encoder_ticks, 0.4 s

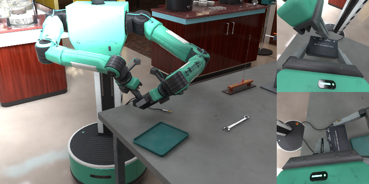R joints 82 -11 -88 60 -67 75 -77, 518 273 895, -40 40 -82, 62 78 7, 6. L joints 58 51 -55 79 117 -108 82, 558 319 892, -48 -58 -66, -78 63 1, 100. Torso joints 576. Camera 1692 390 1468, -90 -9 -43, -10 100 -1
2977,1925,1044,2726,1290,2898,1169,6,2711,2626,1425,2942,3381,823,2982,100,576

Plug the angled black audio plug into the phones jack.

2976,1921,1047,2711,1303,2932,1135,0,2709,2627,1427,2946,3386,828,2984,75,576
